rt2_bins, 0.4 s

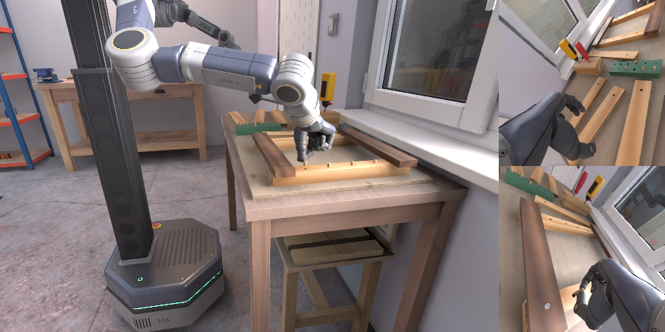R 479 -461 825, 4 4 -100, 71 70 6, 0, tips 18 35 106, 19 53 108, 7 45 63, -10 42 56, -22 42 51. L 439 283 938, 0 0 -100, -82 57 0, 60, tips 15 -9 125, 23 -84 126, 6 -84 125, -10 -40 66, -22 -39 59. Base. Camera 252 -1034 1065, 13 91 -39, 99 -15 -2

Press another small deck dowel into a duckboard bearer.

0 128 127 120 128 128 128 255 128 128 128 128 128 128 128 128 128 128 128 128 128 128 128 128 128 128 128 128 128 93 128 128 128 128 128 128 128 128 128 128 128 128 128 128 128 128 128 128
